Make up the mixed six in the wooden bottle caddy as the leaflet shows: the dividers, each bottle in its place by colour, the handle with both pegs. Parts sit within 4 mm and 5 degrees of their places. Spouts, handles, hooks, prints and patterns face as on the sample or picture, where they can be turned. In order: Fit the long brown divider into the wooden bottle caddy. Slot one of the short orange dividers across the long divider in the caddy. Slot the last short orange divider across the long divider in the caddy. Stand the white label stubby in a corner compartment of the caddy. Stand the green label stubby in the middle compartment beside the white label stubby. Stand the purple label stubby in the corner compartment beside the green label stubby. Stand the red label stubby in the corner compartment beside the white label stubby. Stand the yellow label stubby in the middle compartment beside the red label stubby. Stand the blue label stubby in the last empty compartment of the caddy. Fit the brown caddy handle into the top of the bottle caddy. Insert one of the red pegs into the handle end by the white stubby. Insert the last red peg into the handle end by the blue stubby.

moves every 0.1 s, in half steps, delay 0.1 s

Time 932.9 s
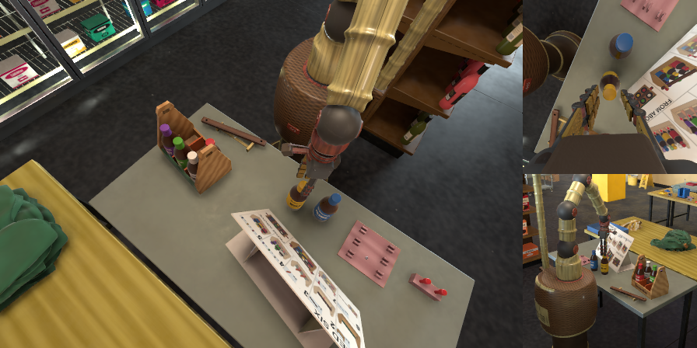C564 R541659321500600501492501400046e559511389

R499512504500500502460
R501504504498500500460
R499500504
R499498504500500500460
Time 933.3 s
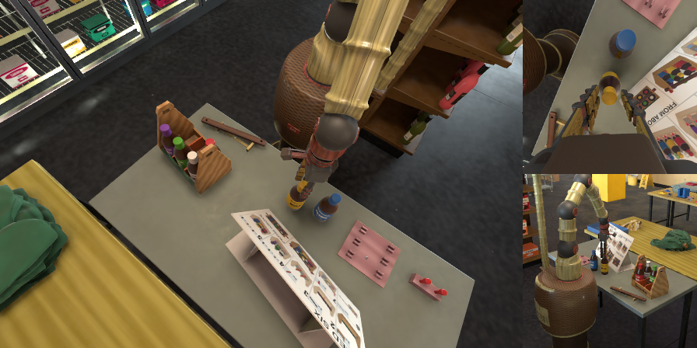C564 R541662321499600501493501400043e559513386

R500498502500500500464
hold
hold
hold
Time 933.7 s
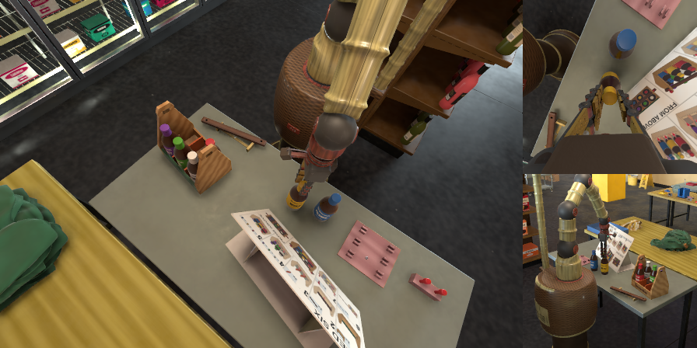C564 R541663321499600501493501400029e559513386

hold
R499480504
R494462509500502500500
R474446523500508500500
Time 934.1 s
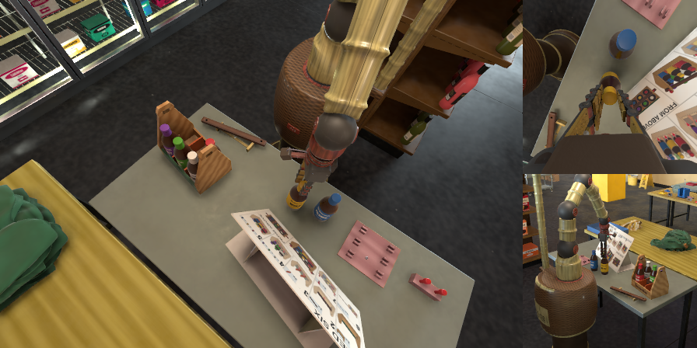C564 R541662321500600501493501400029e559513387

R453440543498514500500
R433442561498518500500
R424446571500520502500
R419452574502520502500
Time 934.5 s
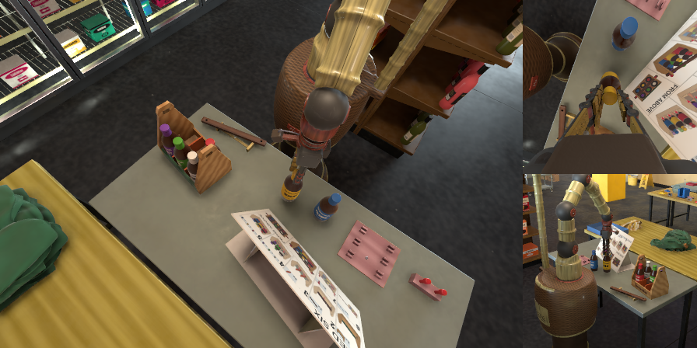C564 R533653328500600500484500401029e558507397

R420456572502520502500
R420458572500520500500
R419458574500520500500
R417456575500520502500
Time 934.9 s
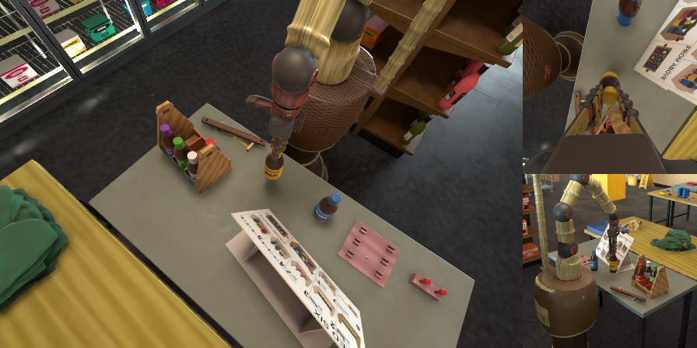C564 R517645343500600501471501404029e556503409

R417456575502520502500
R418458573502520502500
R416460573502522500500
R411460568502522502500
